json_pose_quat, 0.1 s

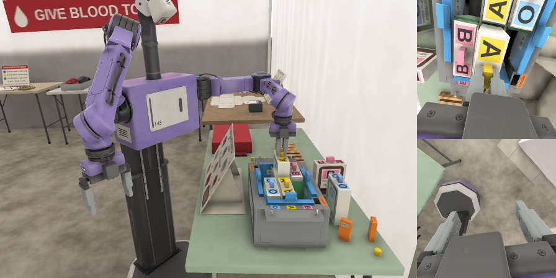R 375 -405 323, 0 0 -100, 0 -100 0, 94. L 495 257 259, 0 1 -100, -78 -63 -1, 14. Base. Camera 1016 -671 724, -66 66 -36, 72 69 -5
{"right": {"position": [0.375, -0.405, 0.323], "rotation": [0.000, -1.000, 0.000, 0.000], "gripper": 0.094}, "left": {"position": [0.495, 0.257, 0.259], "rotation": [0.004, -0.903, 0.429, 0.001], "gripper": 0.014}, "base": [0.000, 0.000, 0.000]}

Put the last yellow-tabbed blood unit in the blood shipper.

{"right": {"position": [0.374, -0.406, 0.323], "rotation": [0.000, -1.000, 0.000, -0.001]}, "left": {"position": [0.494, 0.256, 0.228], "rotation": [0.005, -0.903, 0.429, 0.003], "gripper": 0.000}}
